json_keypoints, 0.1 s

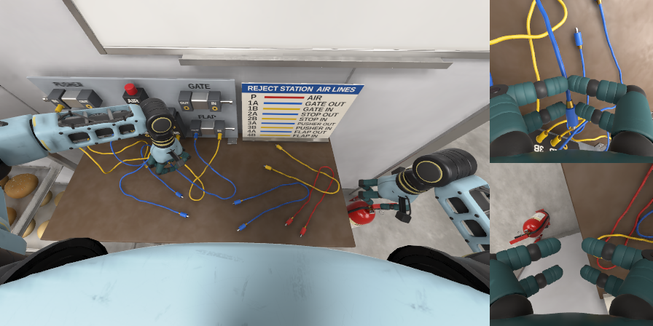R 288 -386 131, 0 0 -100, 29 96 0, 20, tips 19 -18 109, 19 18 109, -19 18 109, -19 -18 109. L 389 256 120, -15 15 -98, -67 71 22, 0, tips 19 2 108, 19 -10 105, -19 -13 110, -19 11 109. Base. Head 1 62. Camera 117 1 675, 47 1 -88, 2 -100 0
{"right": {"points": [288.2, -386.3, 251.0, 282.4, -405.0, 130.9, 294.0, -367.1, 131.0], "thumb": [18.6, -17.9, 109.1], "index": [18.6, 17.9, 108.9], "middle": [-18.6, 17.9, 108.9], "ring": [-18.6, -17.8, 109.0]}, "left": {"points": [407.0, 237.3, 237.2, 382.2, 262.9, 122.2, 395.6, 248.8, 117.9], "thumb": [18.6, 2.1, 107.7], "index": [18.6, -10.3, 105.1], "middle": [-18.6, -13.2, 109.5], "ring": [-18.6, 11.5, 108.8]}, "base": [0.0, 0.0, 0.000], "head": [0.022, 1.079]}

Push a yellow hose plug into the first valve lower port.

{"right": {"points": [287.9, -386.5, 250.9, 282.1, -405.5, 130.9, 293.8, -366.9, 131.0], "thumb": [18.6, -18.4, 108.6], "index": [18.6, 18.2, 109.1], "middle": [-18.6, 18.2, 109.1], "ring": [-18.6, -18.3, 109.1]}, "left": {"points": [424.0, 240.3, 244.1, 409.0, 280.6, 131.6, 416.1, 261.5, 125.8], "thumb": [18.6, 4.0, 108.6], "index": [18.6, -14.0, 107.7], "middle": [-18.6, -9.9, 107.6], "ring": [-18.6, 9.2, 107.9]}, "base": [0.2, 0.0, -0.001]}
